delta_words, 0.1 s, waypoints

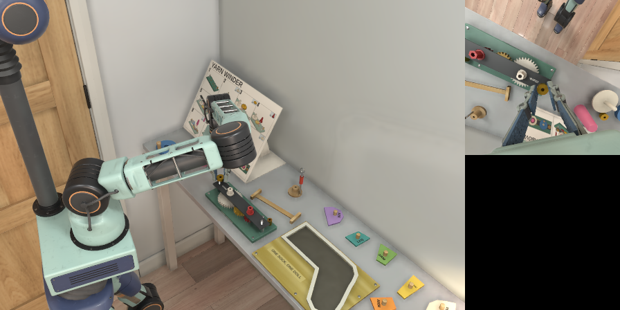R -39 1090 1228, 0 100 0, -98 0 21, 26. Base. Camera 1176, 0 63 77, 100 0 0

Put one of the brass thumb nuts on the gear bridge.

R left 3 down 4 away 1 tipaway 0 close 8 B500500500
